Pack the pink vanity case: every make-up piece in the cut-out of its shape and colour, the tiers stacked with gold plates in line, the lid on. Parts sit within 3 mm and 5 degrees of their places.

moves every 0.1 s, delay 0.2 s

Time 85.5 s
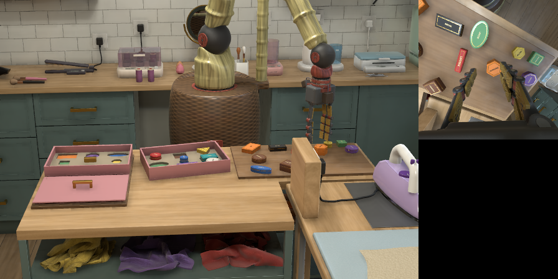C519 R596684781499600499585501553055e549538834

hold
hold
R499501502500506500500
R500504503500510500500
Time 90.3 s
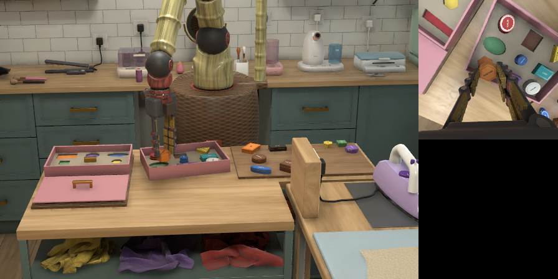C519 R462681741501600500572499570039e484541816

hold
R501498501
hold
hold
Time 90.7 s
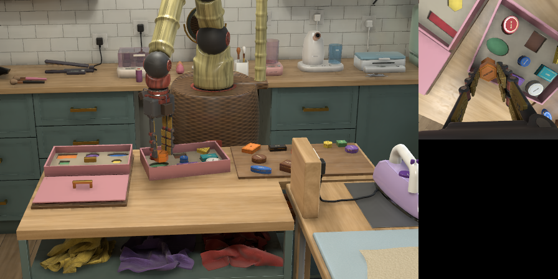C519 R462681741501600500572499570039e484541815

R502498501
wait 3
R500508501499499500500
R500517501
R500521502500499501500
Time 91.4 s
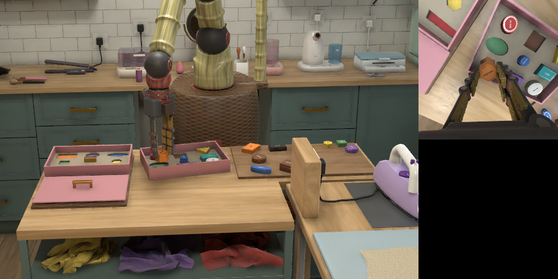C519 R463681741501600500572499570039e484541815

R500518501
R501513501
R501509502
R501504502
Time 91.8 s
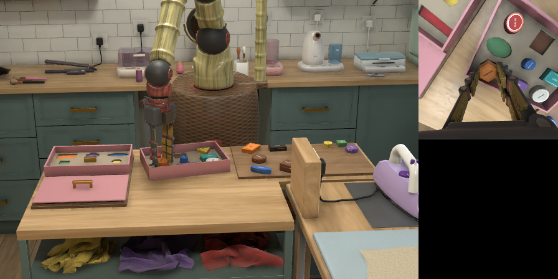C519 R462689741500600500571500571039e483545811

R500503502500500500510
R500501501500500500505
R500501501
hold
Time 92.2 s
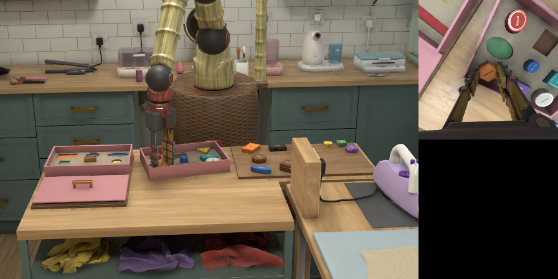C519 R462692741500600500571500571039e483546811

hold
hold
hold
R501498501
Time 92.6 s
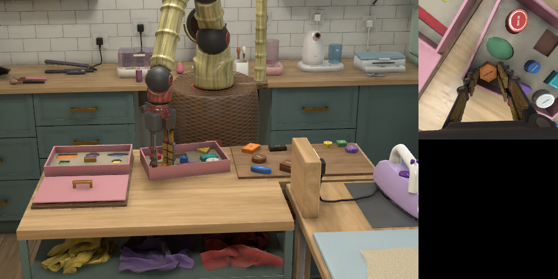C519 R462692741500600500571500571044e483547810

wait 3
R500489501
R502480501500500500513
R512472501
R526474503
R542479501500499500500
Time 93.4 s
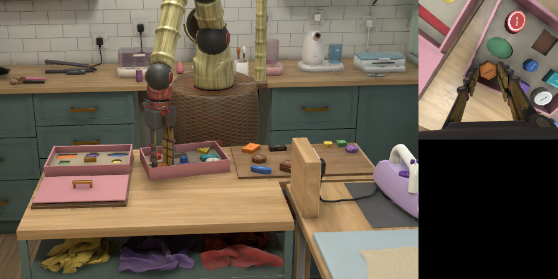C519 R463687741500600500571500571044e484543813

R554488502
R559495502500499500500
R560498502500498500500
R559499503
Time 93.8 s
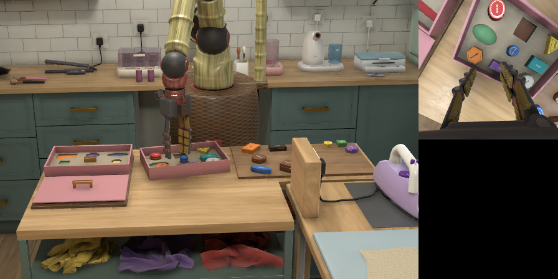C519 R481681742499600500570501571057e495538817

R559498503500498499500
R559498503500498499500
R559499503500498499500
R559499502500498499500
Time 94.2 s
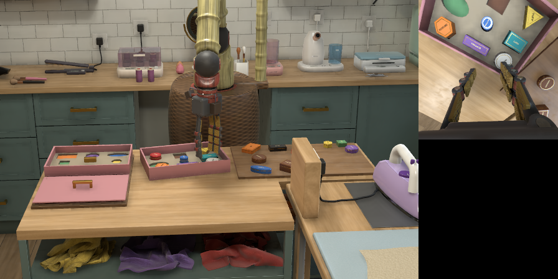C519 R505681743499600500568501573057e506537817

R559499502500498499500
R559499502500498498500
R558499503500498498500
R558499502500498499500
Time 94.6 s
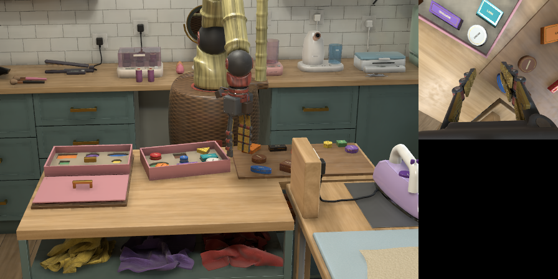C519 R530681744499600500566501575057e518538817

R557500502500498499500
R554503502
R547505502500499499500
R532509502
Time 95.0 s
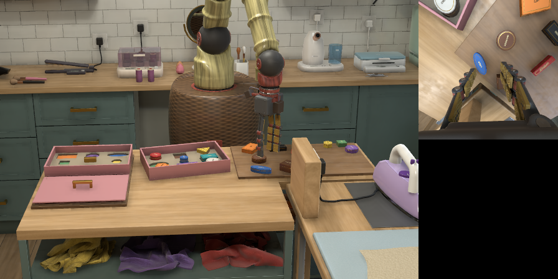C519 R554681744499600500564501576057e529541817

R518510501
R506507501
R501501501
hold
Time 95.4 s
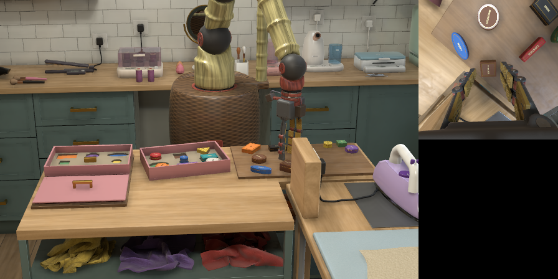C519 R566685745499600500564500577057e535544815

R499498501
hold
hold
hold
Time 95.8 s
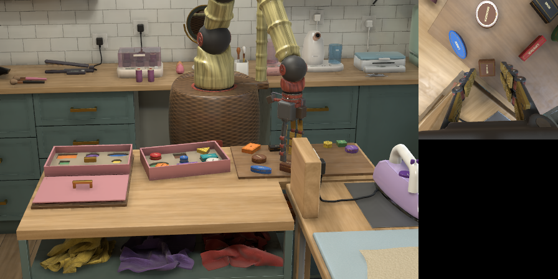C519 R566685745500600500564500577057e535544815

R497498501
hold
hold
hold
R500504500
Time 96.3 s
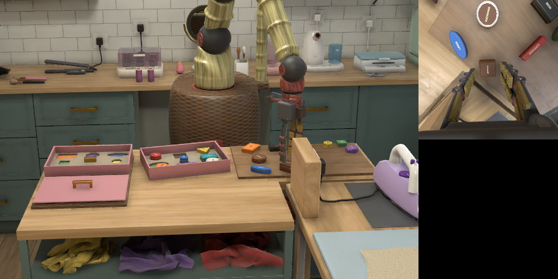C519 R565685745500600500564500577057e535544815

R500510499500499500500
R499513500
R499510500499499499480
R499507501
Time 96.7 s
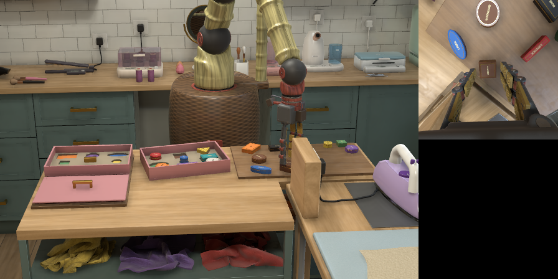C519 R566689744500600500563500578057e535547813

R499504502500500500500
hold
R499499501
hold
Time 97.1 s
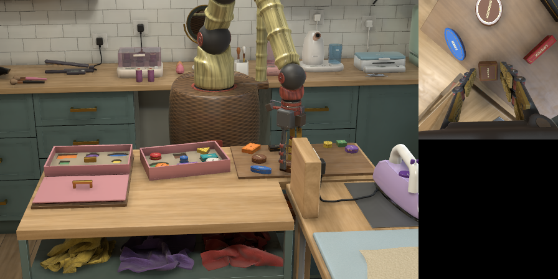C519 R566692744500600500563500578050e536548812

hold
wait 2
R499498501500500500493
R499498501500500500504
hold
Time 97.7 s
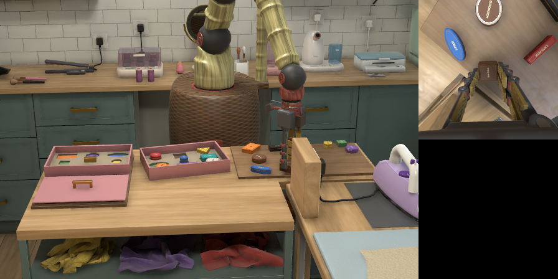C519 R566692744500600500563500578041e536548812

hold
R499489501499501500500
R495479502499502500500
R483470507500503500500
R467470513501505500500
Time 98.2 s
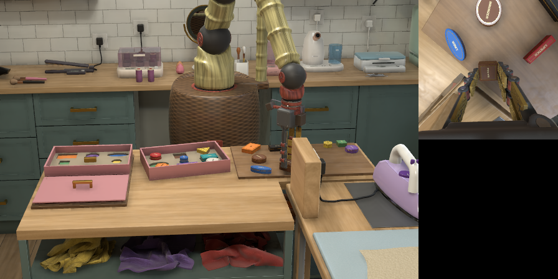C519 R565688744500600499564501577041e535546814

R454476516501508499500
R447485519500511500500
R444494520500513501500
R444498520500513501500
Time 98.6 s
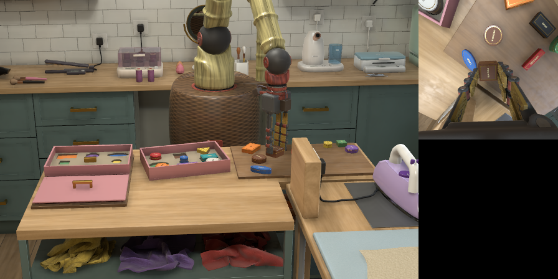C519 R549679750501600500572500570041e525536821

R444499520501514501500
R444500521501514501500
R444500521501514501500
R443500521500513501500
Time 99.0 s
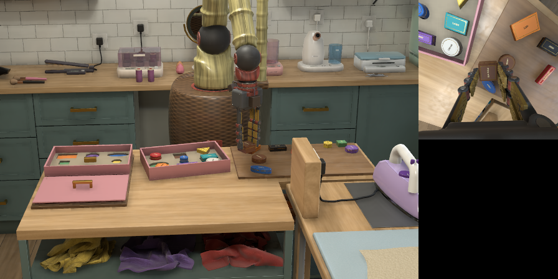C519 R526679758501600500584500555041e514532827

R443500520500513501500
R443500520500513501500
R444501520500513501500
R444501520500511501500
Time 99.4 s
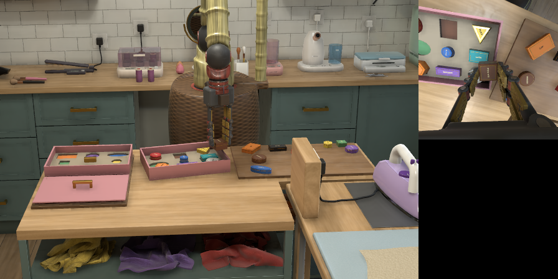C519 R503680765501600499592499538041e504529831

R448501519501508501500
R453500517501506501500
R465500512e485499498
R476499508500502501500
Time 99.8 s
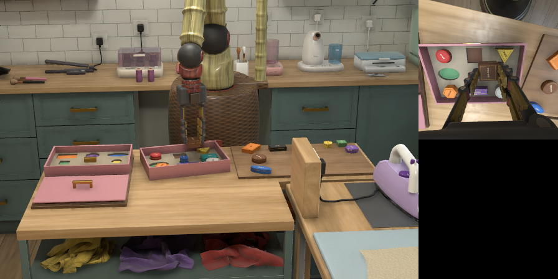C519 R482681773501600500596499526041e494529835

R488499504
hold
hold
hold
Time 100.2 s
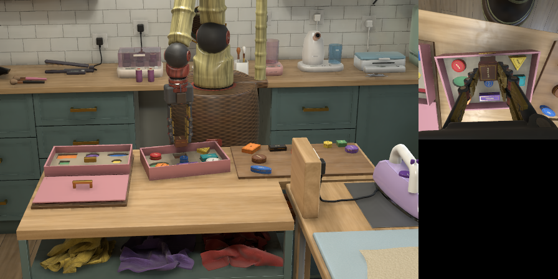C519 R476681775501600500597499524041e492528835

R500498501
hold
hold
R501498502
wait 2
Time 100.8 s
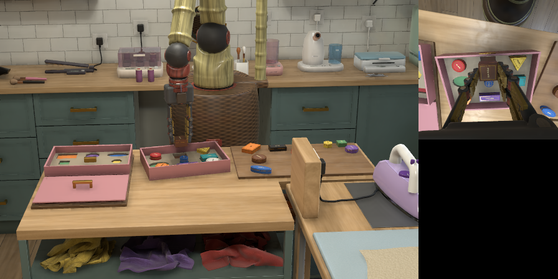C519 R476681775500600500597500525041e492528835

R500499501
hold
R499504501
R499513501500499500500
R499520501
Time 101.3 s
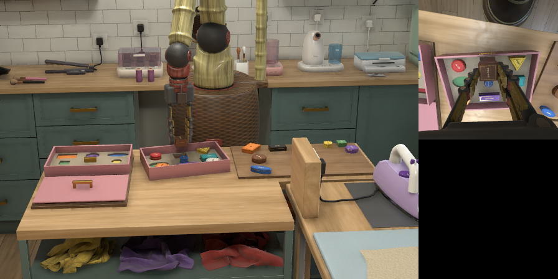C519 R476681775500600500597500525041e492528835

R499520501
R500516502
R500511502
R500507501
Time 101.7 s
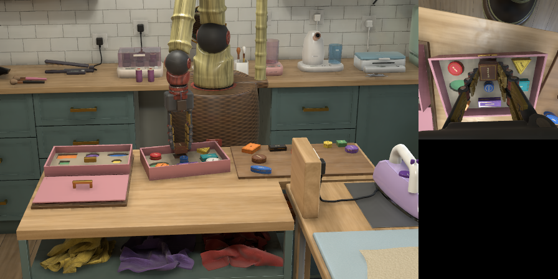C519 R476689775500600500597499525041e490533829

R500504501
R500502501500500500510
R500500501500500500505
hold
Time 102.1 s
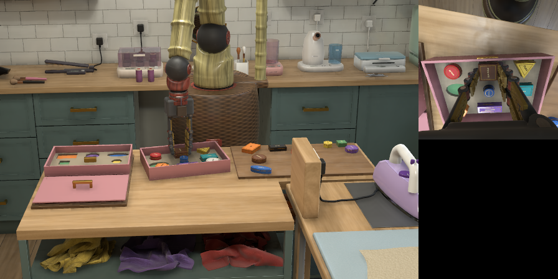C519 R476693775500600500597500525041e489534827

hold
hold
hold
R500499501
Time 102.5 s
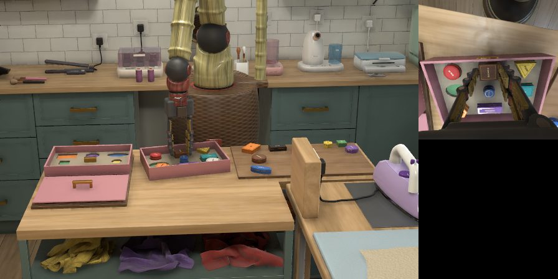C519 R476693775500600500597500525046e489534827

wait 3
R500489501
R503480501499500500508
R516473503
R532474508
R547479509501501501500
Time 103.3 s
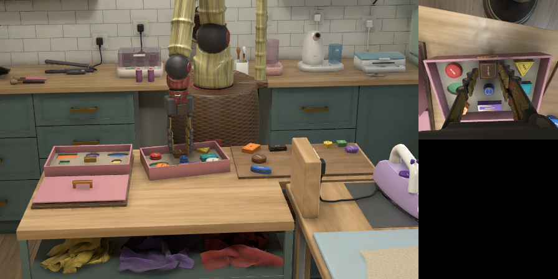C519 R477688775500600499597500525046e492531832

R555488511501502500500
R558495512501503500500
R558498512500503499500
R558499512500504499500
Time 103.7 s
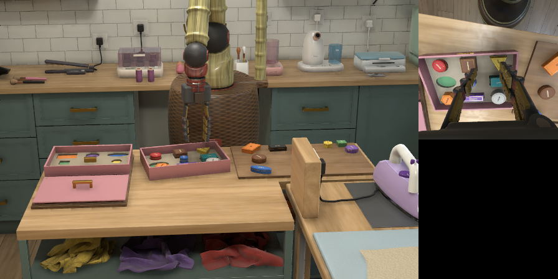C519 R496681779499600500597501523054e502526838

R558500512500505499500
R558499512500505499500
R558499512500504498500
R557499512500504498500
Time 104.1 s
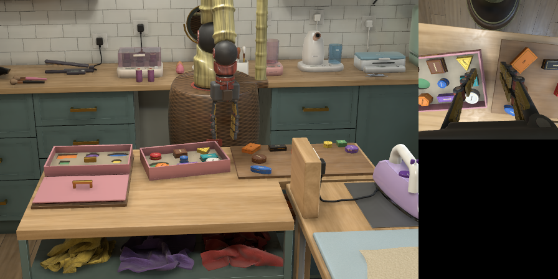C519 R520681783498600500598502517054e513525841

R557499511500504498500
R558499511500505498500
R558499511500505498500
R558500512500504499500
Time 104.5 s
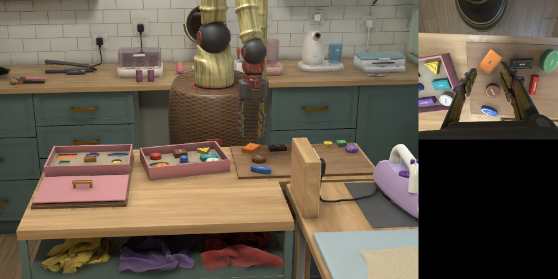C519 R543681788499600499599502512054e523526843

R557501512501503499500
R553503511501503498500
R547505509
R533507507500501498500
